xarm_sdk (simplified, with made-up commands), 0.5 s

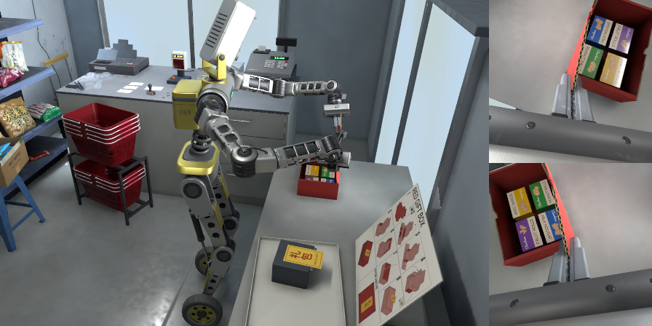R 536 -259 1032, 27 63 -73, 95 -30 9, 2. L 578 67 1033, 10 -67 -73, -99 -5 -9, 2. Base. Camera 287 -1617 1801, -6 87 -49, 100 8 1
right.set_servo_cartesian([535.7, -258.6, 1031.6, 173.3, -42.7, 76.8])
right.set_gripper_position(16)
left.set_servo_cartesian([578.1, 67.0, 1032.7, -173.0, -42.5, -91.8])
left.set_gripper_position(16)
base.move(0.0, 0.0, 0.0)

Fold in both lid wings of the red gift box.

right.set_servo_cartesian([509.9, -241.3, 1028.0, 174.5, -44.7, 43.6])
right.set_gripper_position(0)
left.set_servo_cartesian([548.8, 56.9, 1029.9, -174.6, -44.8, -58.3])
left.set_gripper_position(3)
